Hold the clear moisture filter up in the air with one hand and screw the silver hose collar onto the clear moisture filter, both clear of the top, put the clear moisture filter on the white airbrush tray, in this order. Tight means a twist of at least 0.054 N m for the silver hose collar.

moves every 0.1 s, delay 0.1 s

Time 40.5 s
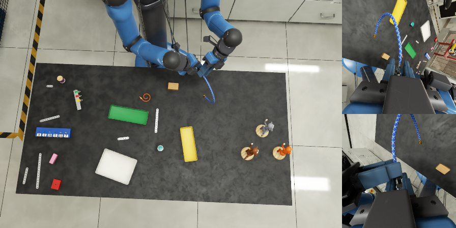C577 R536802375555581519432557455020e457801409 L539799366454581464425443467025e551800450

hold
R500500500
L499500501500500500475
hold
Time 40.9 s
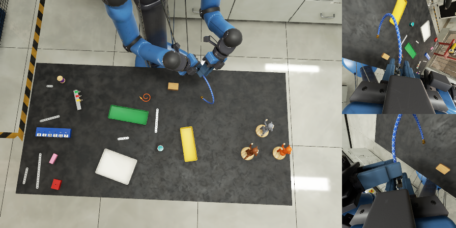C577 R536802375555581519432557455020e457801409 L539800366454581464425443467025e551800450

hold
hold
hold
hold
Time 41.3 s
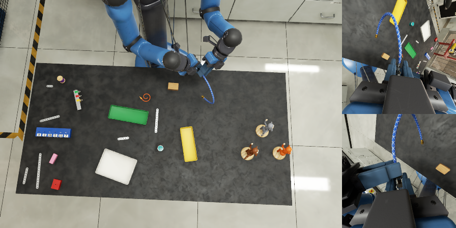C577 R536802375555581519431557455020e457801409 L539800366454581464425443467012e551800450

hold
hold
R500499500502500497500 L500500500498501503500
R501499500507498488500 L500500500493502512500
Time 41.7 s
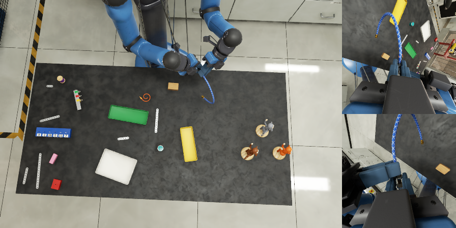C577 R536802375555581518431557455020e457801409 L539800366454581464425443467011e551800450

R502499501512497479500 L499499500488503521500
R502498502515496472500 L498498500485504528500
R502496503518496467500 L498497501482505533500
R502496502519495465500 L498498500480505535500
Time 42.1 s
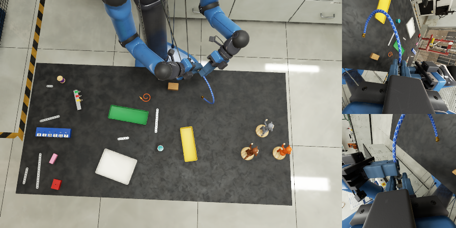C577 R537801376575557533454581464020e451801416 L538799366432558456444419481011e551801458

R501496501519495465500 L498498500480505536500
R501496500520495464500 L499498499480505536500
R501496500520496464500 L500498499480505537500
R500496500520496464500 L500498500480505537500
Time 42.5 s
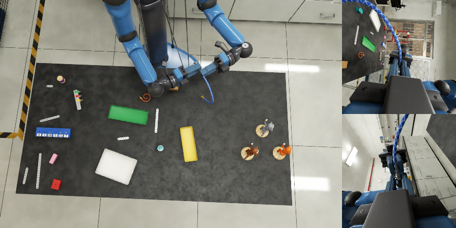C577 R537799376587491549514599493020e451801418 L538798366412491454502401515011e550801461

R499496500520495464500 L500498501480505536500
R498496499519494466500 L500497501481504534500
R498497499517495470500 L501497500483504530500
R499497499514496475500 L501498500486504524500
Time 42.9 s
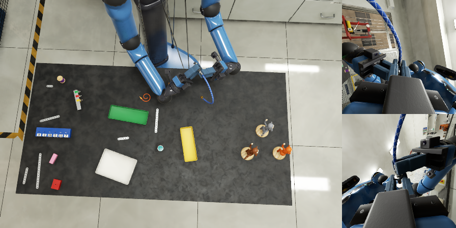C577 R536798376563435543562575522020e458801407 L538798367430435470553425539011e554800448

R499498499510497483500 L501498501490502517514
R499499500505499492500 L500499501495501509500
R499499501501500498500
hold
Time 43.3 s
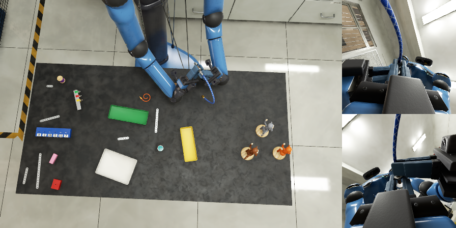C577 R536798375546418535576557533020e464800402 L539798366446418481569444545015e554798439

hold
hold
R501500500498500504500 L500500499503500495500
R502501501492501514500 L499500499508498485500
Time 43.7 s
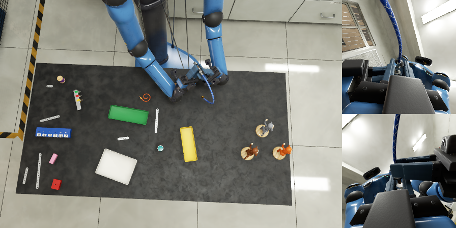C577 R536797376547419536575558532020e463800403 L538797367444419481568442545025e554798441

R502501502486503524500 L499500500513497476500
R501501503483504530500 L498500502516496470500
R500502503482505533500 L498501502518495467500
R501503501480506536500 L499502500520494464500
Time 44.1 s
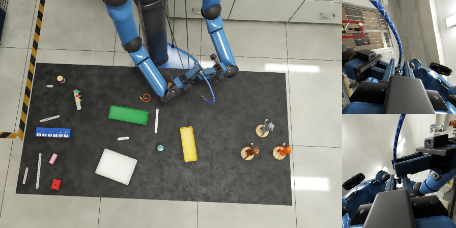C577 R537798376574452547548587514020e452801414 L538798367420452464538413532025e551801458

R502503499479506538500 L500502499521495461500
R501504499478505540500 L500502498522495459500
R500505499477505542500 L500503499523494458500
R499504498477506541500 L501503500522494459500
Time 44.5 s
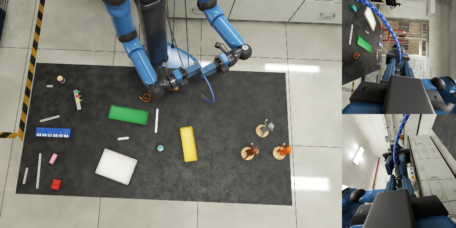C577 R537800376587518545490598481020e450801420 L538799366414518452478402502025e549801463

R498503498477506540500 L502501500522494460500
R498502498480505536500 L503500500520495464500
R498501497484504529500 L503500500516495470475
R499501497490503517500 L502501500509497482500
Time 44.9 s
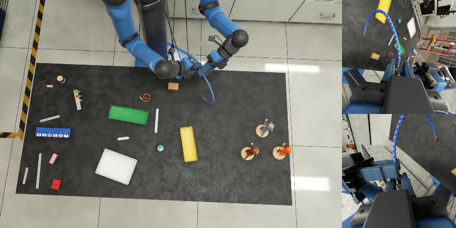C577 R536801376563574524439566457020e456801411 L538799367445574460431434472025e551800452

L501500500503499494500
R499499500500500501500 L500500500501500499500
R499499501 L499500501500501501500
R500500502504498493500 L499500501496502508500
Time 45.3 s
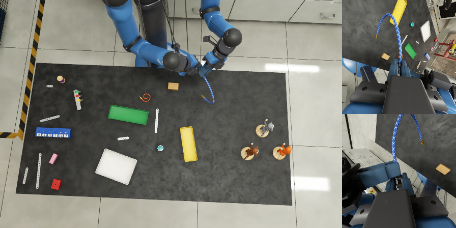C577 R536801375556581518431557455020e457801409 L539799366454581464425443467011e551800450

R501500502509497483500 L499500500491503517500
R502499501514496475500 L499499499486504525500
R502497502517495469500 L498498499483504531500
R502496503519495466500 L498498500481504534500
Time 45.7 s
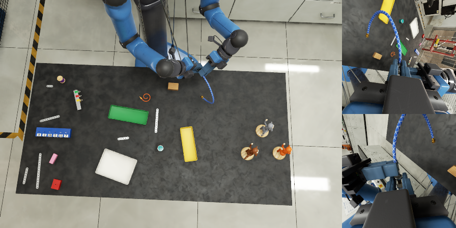C577 R537801375575558533454581464020e451801417 L538799366431557456444419481011e550801460

R502496502519495464500 L498498500480505535500
R502496501520495463500 L498498499480505536500
R501496501520495463500 L499498499480505536500
R501496500520495464500 L500498499480504536500
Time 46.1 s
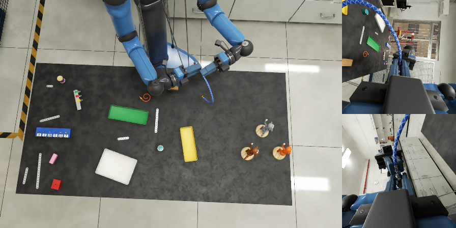C577 R537799376587499548507599490020e450801419 L538798367412499453495401511011e549801462

R500496500520495464500 L500498500480504536500
R499496500520495466500 L500498500481505535500
R498496500519495468500 L500497500482505532500
R498497499515496472500 L500498500484504527500
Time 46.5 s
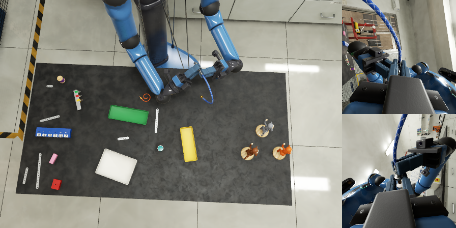C577 R536798376567441544557580520020e457801409 L538798367426441468548420536011e554800450

R499498499512497478500 L500498500487503522514
R499498500507498487500 L500498501492501513500
hold
hold
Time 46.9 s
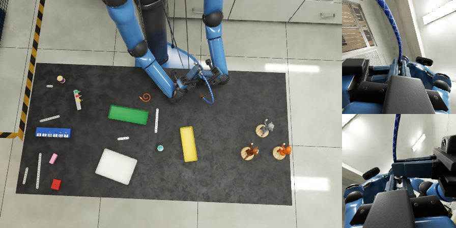C577 R536798375545418536576557533020e464800402 L539798366445418481569444546014e554798440

hold
hold
R500500500500500501500 L500500499501501499500
R501501500495501509500 L500500498505500491500
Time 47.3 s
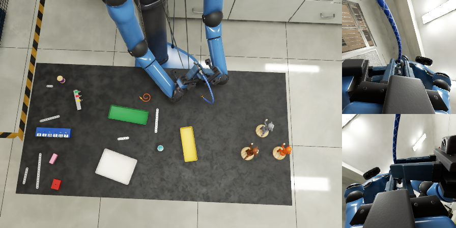C577 R536797376546419536575557532020e463800403 L538797367445419481568443545025e554798440

R502501501489502519500 L499500499511498480500
R502501502485504527500 L498501501515496472500
R501501503482505532500 L498501502517495469500
R501502502481505534500 L499501502519495466500
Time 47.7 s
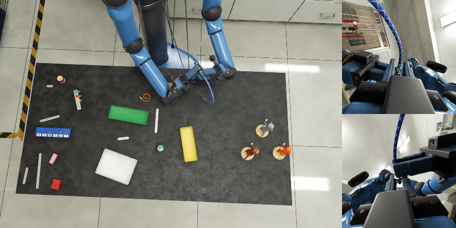C577 R537798376570445546553583517020e453801413 L538798366423446467544417535025e552801456

R501503500480505537500 L499501500520495462500
R501505500478505540500 L500502498521494460500
R501505499477505541500 L500503498523494459500
R500504498477506541500 L501503499523494458500
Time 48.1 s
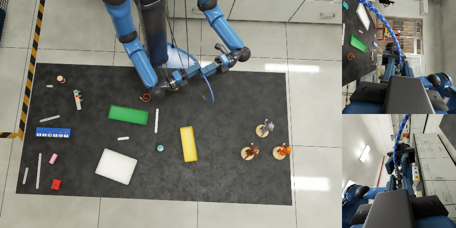C577 R537800376588509547498599485020e450801420 L538799366413509452486401507025e549801463

R498504498477506541500 L502502500522494458500
R498503497478506538500 L502501501521494462500
R498501497482505532500 L502501501518495468500
R498500498487504524500 L503500500513497476500
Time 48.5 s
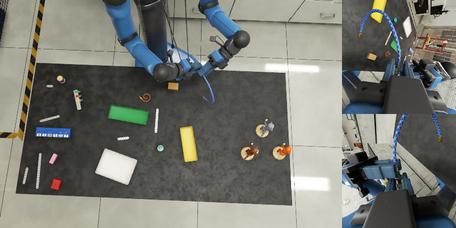C577 R537801376567569526443571459020e454801412 L538799367441569459434429474025e551801454

R499500498494502512500 L502500499507498488500
R500500499498500503500
hold
hold
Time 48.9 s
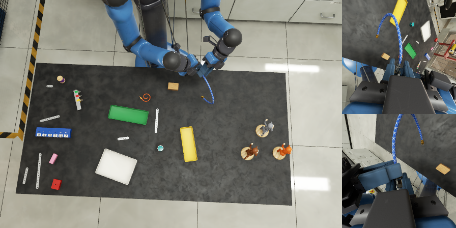C577 R536801375555581518431557455020e457801409 L539800366455581464425443467025e551800450

hold
hold
R500500500
hold
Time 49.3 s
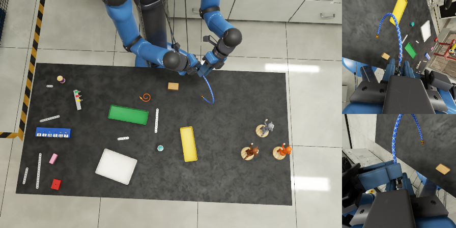C577 R536801375556581518431557455020e457801409 L539799367454581464425443467025e551800450

hold
hold
R500500500 L499499501
L499500501500500500475
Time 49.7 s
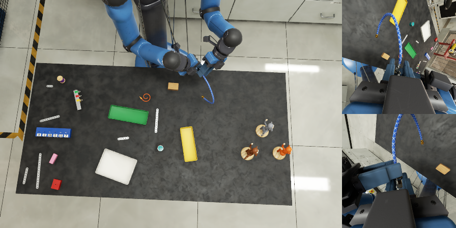C577 R536802375556581518431557455020e457801409 L538799367454581464425443467025e551800450

hold
L500500501
hold
hold
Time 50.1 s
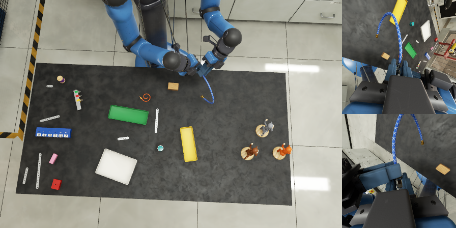C577 R536802375556581518431557455020e457801409 L538800367454581464425443467012e551800450

hold
R500500500501499499500 L500500500499501501500
R501499500505498491500 L499500499495502509500
R502499501510497482500 L499499499490503519500
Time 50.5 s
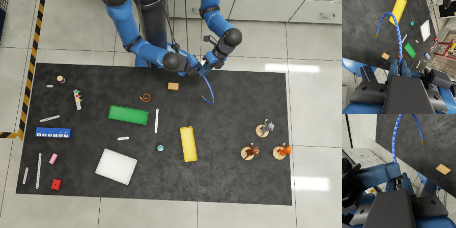C577 R536802375560577522435562456020e456801410 L538800367449577462428438470011e551800452

R502498502515496473500 L498498500485504527500
R502497503518496468500 L498498500482504532500
R502496503519496465500 L497498500481505534500
R502496502519495464500 L498497500480505536500
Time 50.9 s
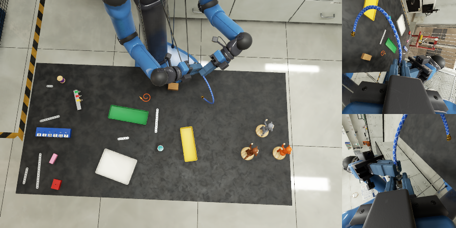C577 R537800376584534541475593474020e450801419 L538799367419535453463407494011e549801462

R502496501520495464500 L499498499480504536500
R501496500520495464500 L499498499480504536500
R500496500520495464500 L499498499480505537500
R500496500520495464500 L500498500480505536500
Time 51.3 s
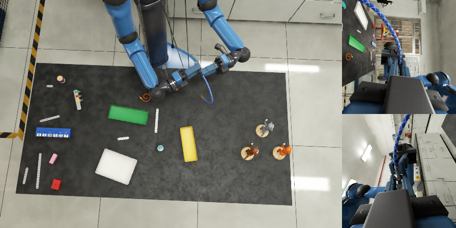C577 R537799376585480549524597498020e451801418 L538798367412480456512403520011e549801462

R500497500520495466500 L500498500481504534500
R499497499518495468500 L500498500482504532500
R499497499515496474500 L500498500485503526500
R499497500511497480500 L500498500488503520514
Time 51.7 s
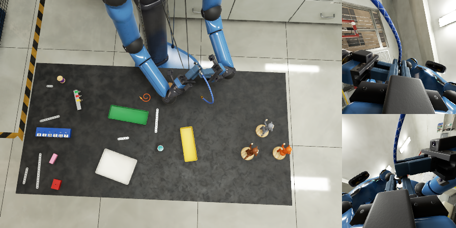C577 R536798375554426539570566528020e460801405 L538798367437426476562434542011e554799446

R499498501506498489500 L500498501493502511500
hold
hold
R500499502499500502500 L498499501501500497500
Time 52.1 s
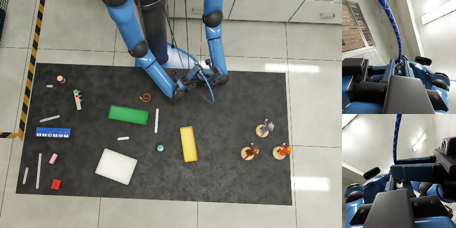C577 R536797375546419536575557532020e464800402 L538797367445419481569443545025e554798440

R501500501494501511500 L499500500506499488500
R502502500488503521500 L499501500512497478500
R502502501484504528500 L499501500516496471500
R501502502482504532500 L499501501517495468500
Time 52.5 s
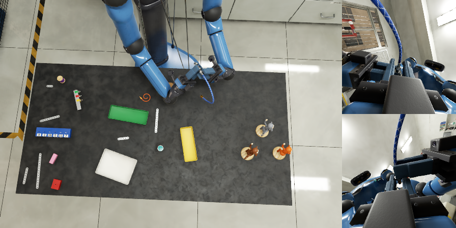C577 R537798375567442545557580519020e456801410 L538798367425442468547419536025e553801453

R501502502481505535500 L499501501519495465500
R501503501479506538500 L499502500521495462500
R501504500477506540500 L499502499522495460500
R501505499477505541500 L500503499523494458500
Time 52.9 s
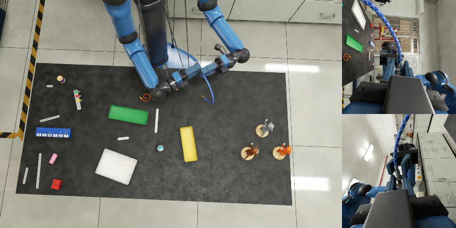C577 R537800376588504547503599487020e450801420 L537799367412503453491401509025e549801463

R500504498477505541500 L501503499522494458500
R498504497477506541500 L502502499522494459500
R497503497479506537500 L503501500520494463500
R498501497483505531500 L503500500517495468500
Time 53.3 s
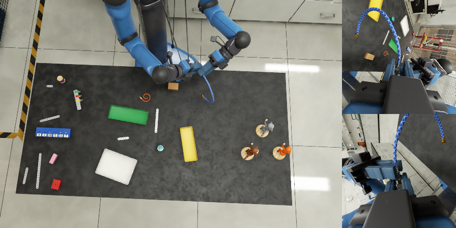C577 R537801375569567528445574460020e453801414 L538799367439567458437426476025e551801457

R499500498489503521500 L502500500512497479475
R499500499495501510500 L501500500506499491500
hold
L500500501500500500500
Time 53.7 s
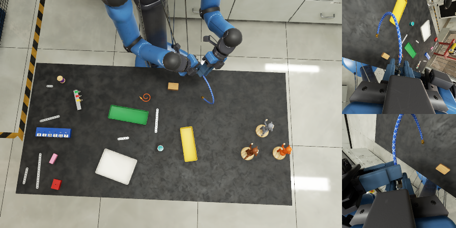C577 R536802375555581519431557455020e458801409 L539800367454581464425443467012e551800450

hold
hold
R501500500502499495500 L499500500497501505500
R501500500507498486500 L499500499492502514500
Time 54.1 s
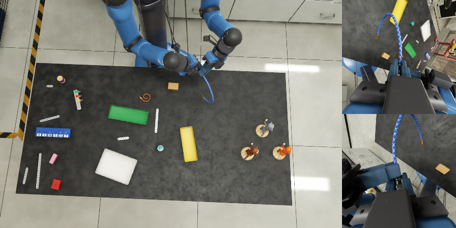C577 R536802375557579520433560455020e457801409 L538800367452579463426440468011e551800451

R502499501513497477500 L498499499487504523500
R502497503517496470500 L498498500484505529500
R502496503518495466500 L497497501481505533500
R502496503519495465500 L497498500480504536500
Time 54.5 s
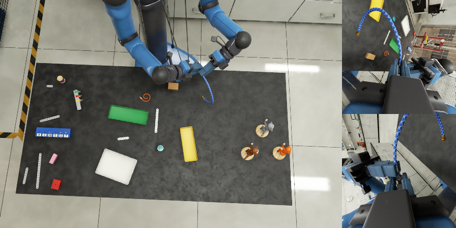C577 R537801375582542540469590470020e451801418 L538799367422542454457410490011e550801461

R502496501520496464500 L498498499480504537500
R502496500520496464500 L499498499480505536500
R501496500520495464500 L500498499480505536500
R500496500520495464500 L500498499480505537500
